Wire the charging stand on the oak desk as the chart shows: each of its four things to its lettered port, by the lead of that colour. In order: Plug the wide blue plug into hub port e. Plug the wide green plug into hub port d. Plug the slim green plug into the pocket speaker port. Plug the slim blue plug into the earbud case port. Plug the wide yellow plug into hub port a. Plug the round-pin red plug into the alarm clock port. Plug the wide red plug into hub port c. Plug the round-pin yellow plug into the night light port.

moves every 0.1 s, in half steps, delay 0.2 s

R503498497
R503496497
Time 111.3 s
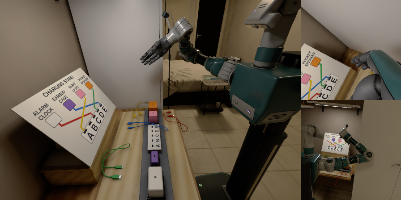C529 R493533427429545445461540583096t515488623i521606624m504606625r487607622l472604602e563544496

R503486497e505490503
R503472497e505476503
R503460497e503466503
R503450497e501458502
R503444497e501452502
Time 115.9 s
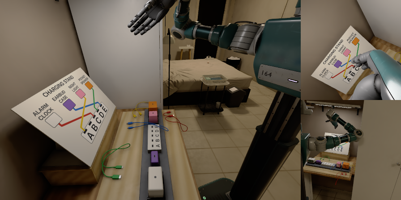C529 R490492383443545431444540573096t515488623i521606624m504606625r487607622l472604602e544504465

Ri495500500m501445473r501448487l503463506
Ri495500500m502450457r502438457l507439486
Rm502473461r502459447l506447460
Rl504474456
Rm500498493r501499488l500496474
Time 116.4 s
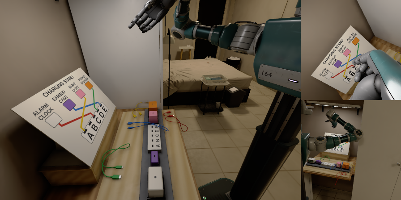C529 R490492383443545431444540573073t515488623i516605624m505547591r489544594l476551600e545504465

Rm500499495r500500498l500500492
Rr500500498l501500498
Rr500501497l500501497
Rr500500498l500501497
R499498496500502500500t500503501i500492502r500500498l500500497
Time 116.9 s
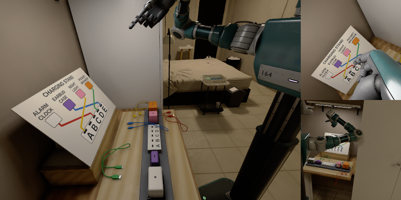C529 R490492383443545431444540573072t515488623i515605624m506543575r490540568l479539562e545504465

R474492480503510503500t500508502i500486502
R443484460502520506500t500511501i500484501
R412486442502528509500t500512501i500488500
R392492438502534511500t500510500i500489500
R383508449495540515500t500510500i500488500
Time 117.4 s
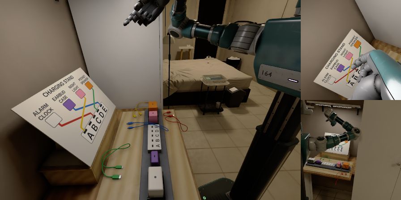C529 R479490377434544439452537579051t515499625i515588625m506543575r490540566l478539559e535500454

R379524463485546516500t500510500i500488500
R383550483472552514500t500510500i500488500
R391572500462556515500t500509500i500493500
R405594517451558514500t500509500i500494500e476550460
R422606529441556512500t500509500i500496500e481562469
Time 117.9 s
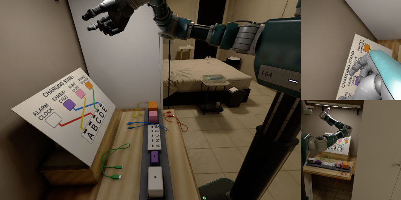C529 R447498370410528466482547586028t515514625i515571626m506543575r490540566l478539559e522504433

R444614539436556509500i500498500e487568479
R462618544433556506500t500509498i501489497m500500498r500500499
R476616545435554502500t500502500i500499500m500501500r501500500
R486612547434552497500t500504499i500497499r500500501
R497614548432552493500t501511498i501491498m500500498r500500498l500501498
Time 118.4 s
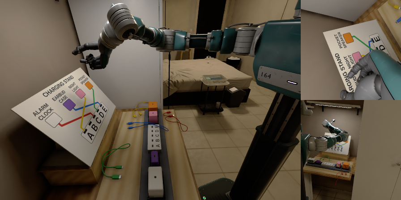C529 R432526381401513503513586550012t515526624i516562624m506543573r490540566l478539559e519520429

R504614550431550491500t500501500i500501500m500499500r499500500l501500500
R514612549433550487500t499498501i499505501m500500501
R519612552433548484500t499495501r500500501l500500501
R528610550433548482500
R533610553435546477500
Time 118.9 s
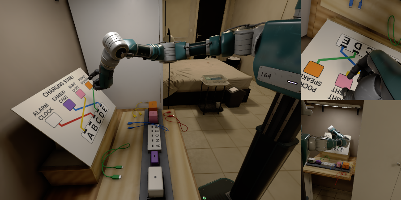C529 R433556395411533533529594484012t515527624i515565625m506544575r490540566l479539559e523534435

R542608554434544473500
R548610554432542472500
R555610553433538469500
R560610553436536466500
R563606551437532465500
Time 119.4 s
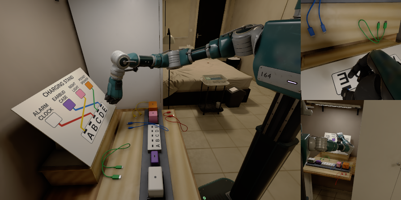C529 R444586409437571531529559425013t515527624i515566625m506544575r490540566l478539559e535546449

R564602548440528465500
R560592541447522470500
R553584533456516475500
R540574521471510483500
R525562510485506489500
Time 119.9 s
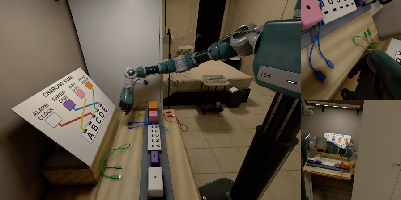C529 R460612419465594501519508402013t515527624i515566625m506544575r490540566l478539559e548555457

R513536502493502495500
hold
R503500500
hold
hold
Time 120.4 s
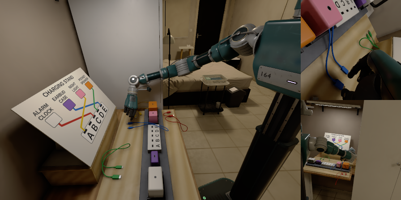C529 R463621421470595494516499401013t515527624i515566625m506544575r490540566l478539559e549558456

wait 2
R505496496
R505494496
hold
R504498499
hold
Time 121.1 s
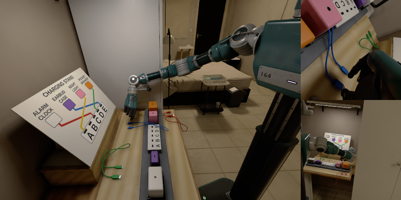C529 R463620420470595495517500401013t515527624i515566625m506544575r490540566l478539559e549558456

hold
R503520497500498500500
R502538496
R502540493500498500500
R502524496501498502500
R504514499
R504508499
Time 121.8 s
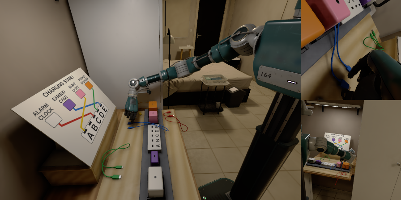C529 R463627420470595494518499402013t515527624i515566625m506544575r490540566l478539559e548561453

hold
R502500499
hold
hold
R504500499
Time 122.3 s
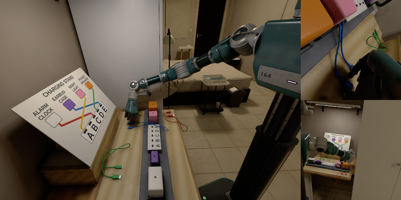C529 R463629420470595494518500402013t515527624i515566625m506544575r490540566l478539559e548562452

R504502499
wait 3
R503500497
R503502497
hold
hold
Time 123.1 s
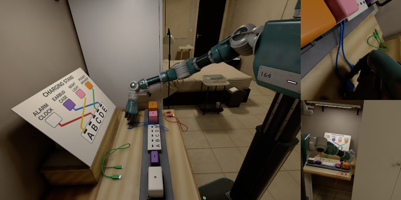C529 R463630420470595494518500402013t515527624i515566625m506544575r490540566l478539559e548562452

Rt500505500i500496500
hold
R503502500i500496500
R503502500t500505500i500495500
Rt500504500i500495500
Rt500504500i501494500
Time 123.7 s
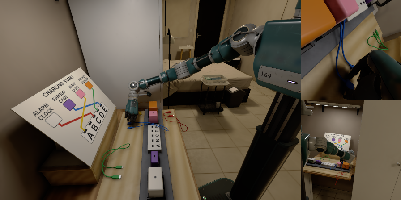C529 R463630420470595494518500402008t515531624i515564626m506544575r490540566l478539559e548562452

Rt500504500i501493499
Rt500499500i501493499
Rt501504499i501492498m500500499
Rt501509497i502488496m500500497r500500497l501500498
Rt501513496i502485495
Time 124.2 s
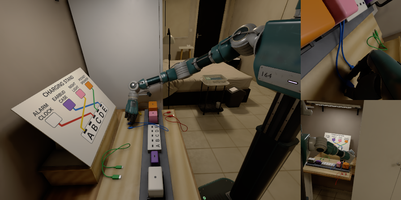C529 R463629419470595494519499402004t515533625i515561626m506544574r490540566l478539559e548562451

Rm500500497r500500497l501501497
Rt501513496m500500497r500500497
Rt501512496m500500497l501500498
Rm500500497r500500497l500500498
hold
Rm500500497r500501497l500500498
Rt501510497i502487496m500500497l500501498
R503500503t501509497i502488496m500500497r500501498l500501498
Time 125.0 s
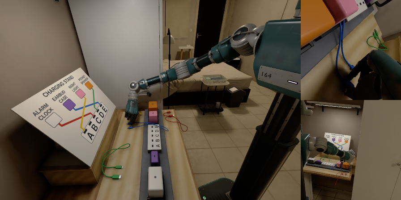C529 R463630419470595494518499402003t515535624i515561626m506544568r490540559l479540554e548562452

R510500484501502502500t501508498m500500497r500501498l500501498
R520500450500506503500t501507498i502489497
R532500418500510506500i501492498r499501499l500501499
R537500403499512508500i501493498r499501500
R539500402499514511500i501494498
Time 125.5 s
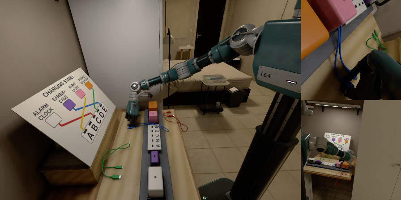C529 R465630412468594495515500401004t515532625i516559626m506544564r490542556l478541551e551563454

R537500406498514515500m500500501l501500501
R534502417497516521500t501509498i501492498r500500501
R530502431499516523500
R526502445498514525500t501508498l500499501e528518505
R521502457500512527500t501509498
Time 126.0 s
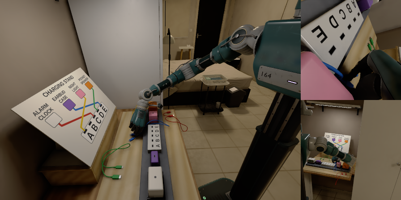C529 R473630390454589500501501400004t514532625i516558626m506544564r490542557l479542552e558565458

R516502470501512528500
R513502481501510528500
R508504491500508521500
R505506496
hold
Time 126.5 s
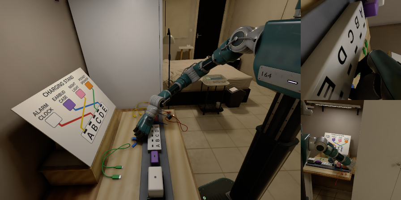C529 R475630383435576505492500400004t512532625i516558626m506544564r490542558l478541553e566572457

R503504500
R503504500
hold
hold
hold
hold
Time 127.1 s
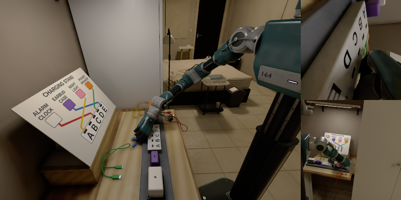C529 R475630383435575505491499400004t512532625i516558626m506544564r490542558l478541553e567573457

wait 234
R503500500t504515496i502489496m500500501
R504478499t505519494i503484494m500501500
R506452498497500500500t505520494m500500499r500501499l500501499
R509430498482506500500t504513496i502489496e505472527
R509424498463512498500t502506498i501495498m500500498r500501498
R513432499445518495500t502508497i501493497l501500499
